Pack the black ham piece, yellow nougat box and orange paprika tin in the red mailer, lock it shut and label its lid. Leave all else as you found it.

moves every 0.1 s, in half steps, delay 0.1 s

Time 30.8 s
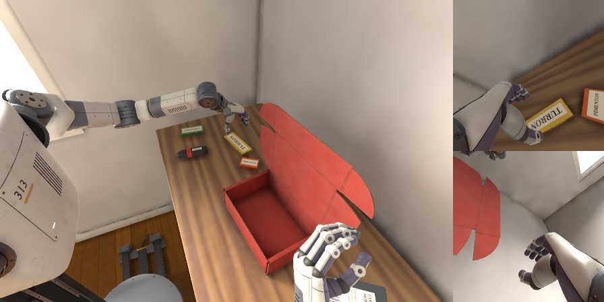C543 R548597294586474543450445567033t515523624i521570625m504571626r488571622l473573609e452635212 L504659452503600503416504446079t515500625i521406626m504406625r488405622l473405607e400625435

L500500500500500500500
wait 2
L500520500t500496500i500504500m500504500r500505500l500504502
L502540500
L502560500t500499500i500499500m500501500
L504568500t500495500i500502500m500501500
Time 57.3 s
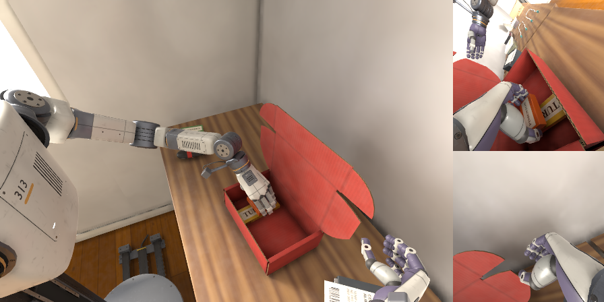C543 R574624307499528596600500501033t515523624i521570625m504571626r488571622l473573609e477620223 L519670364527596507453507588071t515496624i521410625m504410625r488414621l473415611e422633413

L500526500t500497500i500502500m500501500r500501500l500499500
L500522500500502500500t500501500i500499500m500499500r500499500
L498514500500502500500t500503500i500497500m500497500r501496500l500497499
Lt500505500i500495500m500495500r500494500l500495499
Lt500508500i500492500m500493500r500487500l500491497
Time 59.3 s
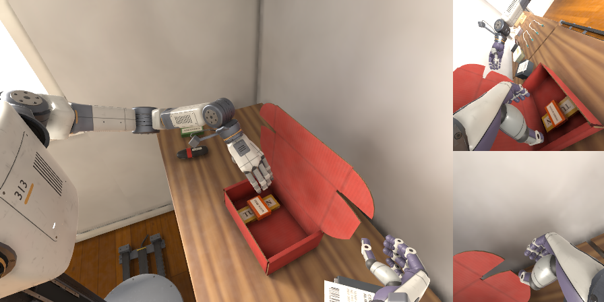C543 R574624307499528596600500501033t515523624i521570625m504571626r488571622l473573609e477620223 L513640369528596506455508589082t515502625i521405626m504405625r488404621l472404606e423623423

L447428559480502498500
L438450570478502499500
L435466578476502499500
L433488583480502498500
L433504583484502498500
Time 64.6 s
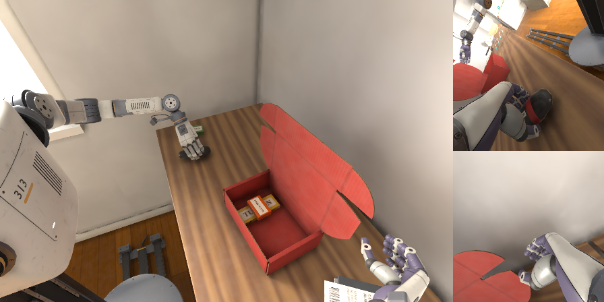C543 R574624307499528596600500501033t515523624i521570625m504571626r488571622l473573609e477620223 L458677435529595510474498597054t515487624i521419625m504418625r487424622l472422609e363623439

L569460423498502500500
L569458423
L568456427498502502500
L566454426498502502500
L568452425498502502500
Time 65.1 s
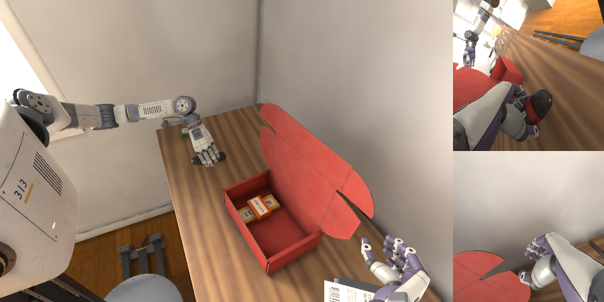C543 R574624307499528596600500501033t515523624i521570625m504571626r488571622l473573609e477620223 L476667415528596509476498597054t516487624i521419625m504418625r487424622l472422609e380629436

L566452426498500502500
L566452426498498502500
L566454426498498502500
L564456426498496502500
L563462422500492500500
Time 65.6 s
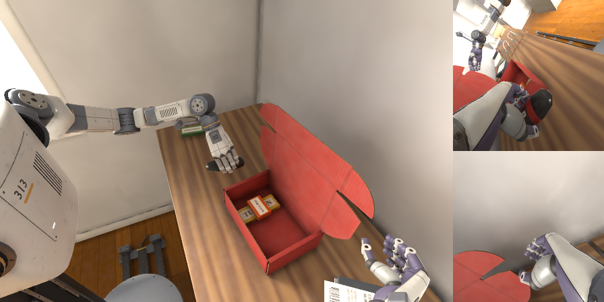C543 R574624307499528596600500501033t515523624i521570625m504571626r488571622l473573609e477620223 L493655395526596508475499597054t515487624i521419625m504418625r487424622l472422609e402630430

L565468418502490498500
L564478416502488498500
L564488414502486496500
L558502414502486496500r501503499
L551512421502486496500
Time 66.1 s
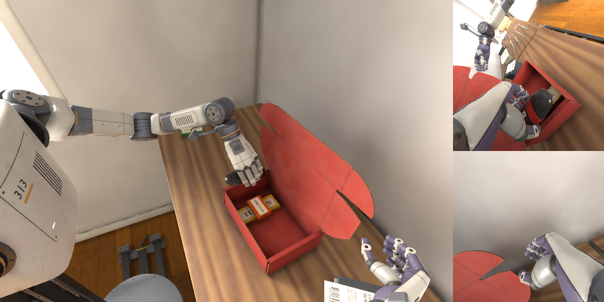C543 R574624307499528596600500501033t515523624i521570625m504571626r488571622l473573609e477620223 L511648374525596511466498594054t515487624i521419625m504418625r487424622l472422609e422629418

L539516439500488496500
L526514461500492496500
L512508480
hold
L500500500500500498500
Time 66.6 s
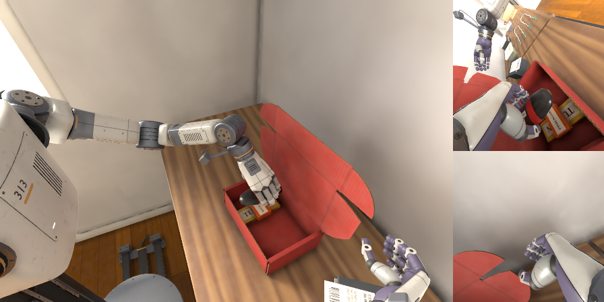C543 R574624307499528596600500501033t515523624i521570625m504571626r488571622l473573609e477620223 L520651360526596514458498591054t516487624i521419625m504419625r488424621l472422609e430630408

hold
L502500498
L508510485500498500500
L517524472502496500500
L523536459502496500500
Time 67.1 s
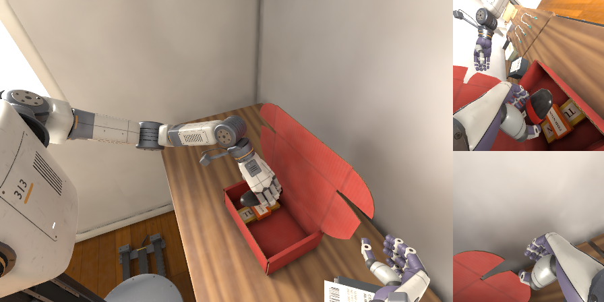C543 R574624307499528596600500501033t515523624i521570625m504571626r488571622l473573609e477620223 L521652359527595514457499590054t516487624i521419625m504419625r488424621l472422609e430630407

L525542455
L527554453500498498500
L525562455
L521562459
L516556468r500502500
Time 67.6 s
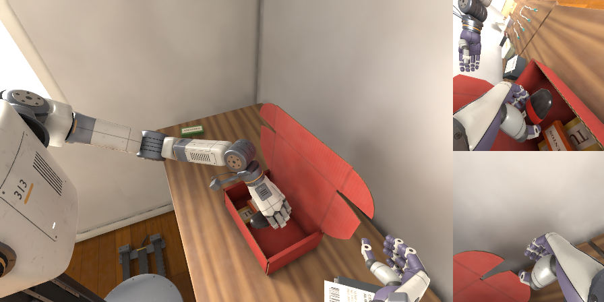C543 R574624307499528596600500501033t515523624i521570625m504571626r488571622l473573609e477620223 L527665348527595515455498589054t516487624i521419625m504419625r488424621l472422609e434633397

L510542479
L505530489
L501522494
L502524496t500490499i500506500m500503499
L501524494t500496500i500502500m500501500r500501500
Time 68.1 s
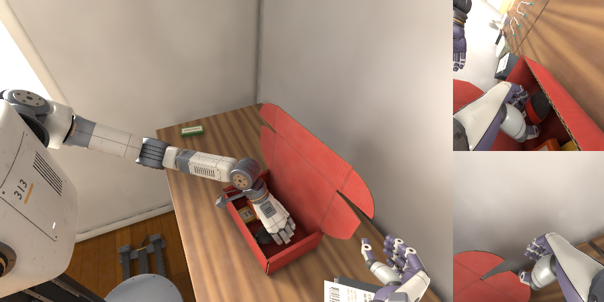C543 R574624307499528596600500501033t515523624i521570625m504571626r488571622l473573609e477620223 L530676342527595515455498589054t516487624i521419625m504419625r488424621l472422609e435635391

L501522494t500501500i500499500m500499500r500499500l500499500
L502512496t500503500i500497500m500497500r500496500l500496500
Lt500505500i500495500m500495500r500494500l500495500
Lt500508500i500493500m500494500r500487500l500488499
Lt499506500i500495500r500490500
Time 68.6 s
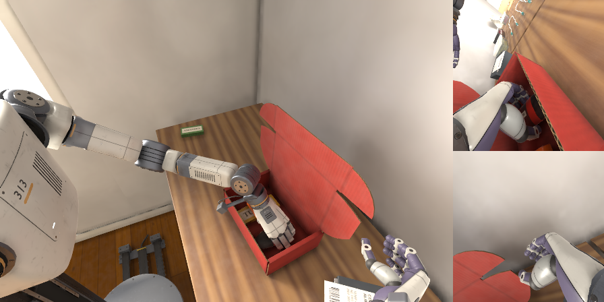C543 R574624307499528596600500501033t515523624i521570625m504571626r488571622l473573609e477620223 L530680341527595515455498589060t516490624i521416625m504416625r488421621l472419609e434636389

Lt499503500
hold
L498496502t500493500i500506500m500506500r500506500l500507501
R498500502 L497478504492498499500t500487500i500512500m500512500r500512500l500515501
L493460509483498496500i500512500m500512500r500512500
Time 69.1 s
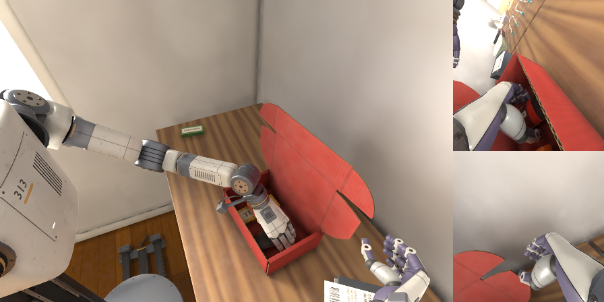C543 R574624307499528596600500501033t515523624i521570625m504571626r488571622l473573609e477620223 L530680341527595515455498589068t515495624i521412625m504412625r488412621l472410609e434636389

R498500504 L488446514479496494500t500489500m500512500r500512500l500511500
R498500504 L482440520475496495500t500491500i500496500m500505500r500505500l500504500
R498500504 L475436527471494495500t500498500m500505500r500505500l500503500
R498500504 L468432538467494496500t500497500i500494500r500503500
L459430547465492496500t500500499i500503500m500501500
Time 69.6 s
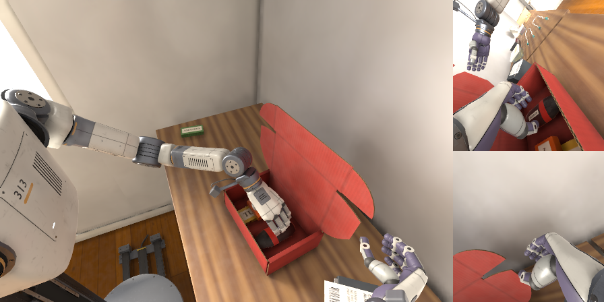C543 R574624308499528596600500501033t515523624i521570625m504571626r488571622l473573609e477620223 L527666345531595498452518586041t515479624i521419625m504427625r488427622l472426610e428638397

R498498504 L456434554464492498500t500495499i500507500m500501500
R498500504 L455442560462492501500t500498500i500510500
R498500504 L457448564464492502500t500498500i499500500m500502500
L459454565464492502500t500493499i500501499m500503499
R500500504 L460458567464492504500t499500500i500502500m500501500
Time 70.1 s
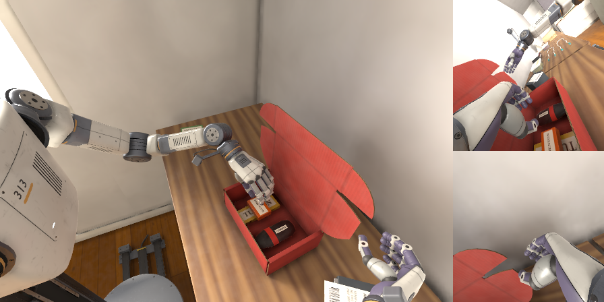C543 R573624309499528596600500501033t515523624i521570625m504571626r488571622l473573609e477620223 L516649358534589469447545572034t515477624i521426626m504430625r488429622l472427609e413643408

R498500504 L460462567464490506500t500496499i500506499m500501499
R498500504 L464466569464490506500t500504501i500503500m500498500
R498500502 L468472570465488508500i500503500
R498500504 L472476568465488510500
L478478565465488512500
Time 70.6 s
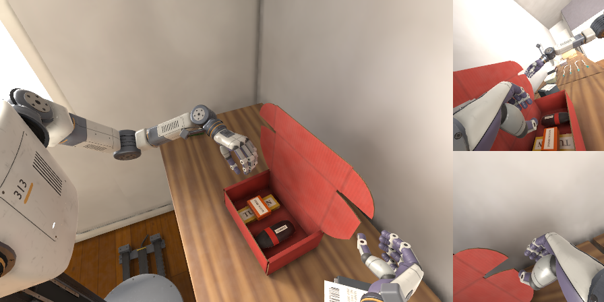C543 R573624310499528596600500501033t515523624i521570625m504571626r488571622l473573609e477620223 L506639375534577445439562549031t515475624i521428625m504430625r488429622l472427609e400645414

R498500504 L481482563467488512500
L484484564467486512500
R498500504 L487488562467484514500
R498500504 L491490558469484514500
L495492555470484516500
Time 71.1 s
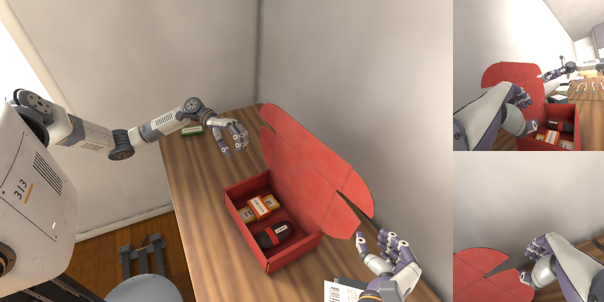C543 R573624311499528596600500501033t515523624i521570625m504571626r488571622l473573609e477620223 L500633392535561428427565520032t515477624i521430625m504429625r488429622l472427609e392646416

R500500502 L500492550470482516500
R500500502 L503494546472482515500
R498500504 L507494541474480515500
L509494539474480517500
R498500502 L510494535474478517500
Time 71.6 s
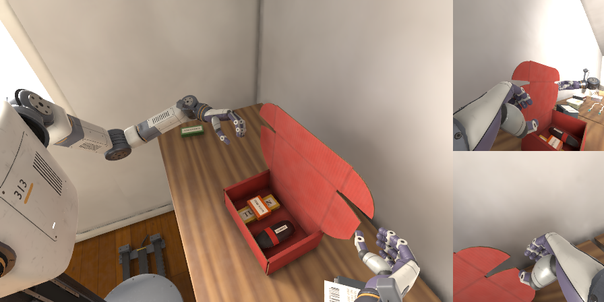C543 R572624311499528596600500501033t515523624i521570625m504571626r488571622l473573609e477620224 L501630404540545420418556491032t515477624i521430625m504429625r488429622l472427609e389646417

R498500502 L514496533474478517500
R498500502 L517496526476476517500
R500500502 L521494522478476517500
R500500504 L522494515480474517500
L526494513480474517500
